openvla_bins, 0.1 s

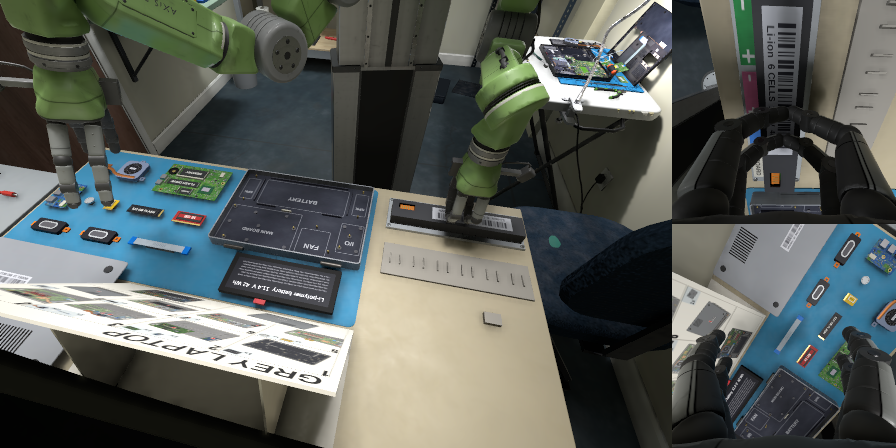R -366 -84 473, -21 76 62, -39 -64 66, 126, tips 18 -74 147, 18 74 147, -18 74 147, -18 -74 147. L 253 -19 642, 0 65 76, -21 74 -64, 0, tips 18 9 141, 18 -2 139, -18 -6 141, -18 5 141. Base. Camera 1337, 1 -64 -76

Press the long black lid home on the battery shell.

128 128 128 128 128 128 255 128 128 128 128 128 128 128 128 128 128 128 128 128 128 128 128 128 128 46 128 130 128 128 128 128 128 128 128 128 128 128 128 128 128
